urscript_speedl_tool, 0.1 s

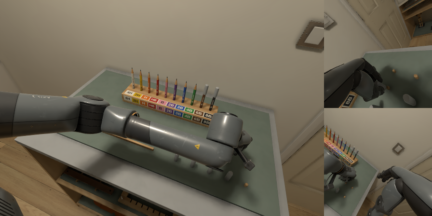R 348 230 168, 0 100 0, 33 0 94, 96, tips 17 -13 122, 29 106 123, 6 107 125, -18 107 121. L 264 499 317, 1 100 6, -83 4 -55, 7, tips 17 -33 123, 25 -59 124, 6 -56 125, -13 -40 61. Base. Camera 562, 3 69 73, 100 -4 0

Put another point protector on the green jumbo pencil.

speedl(in_tool([0.000, 0.000, 0.000, 0.00, 0.00, 0.00]), a=5) # right
rq_move(0) # right
set_thumb([0.000, 0.000, 0.000]) # right
set_index([0.000, 0.000, 0.000]) # right
set_middle([0.000, 0.000, 0.000]) # right
set_ring([0.000, 0.000, 0.000]) # right
speedl(in_tool([-0.167, -0.018, -0.165, 0.00, 0.00, 0.00]), a=5) # left
rq_move(255) # left
set_thumb([0.000, 0.000, 0.000]) # left
set_index([0.000, 0.000, 0.000]) # left
set_middle([0.000, 0.000, 0.000]) # left
set_ring([0.000, 0.000, 0.000]) # left
set_base([0.000, 0.000, 0.00])
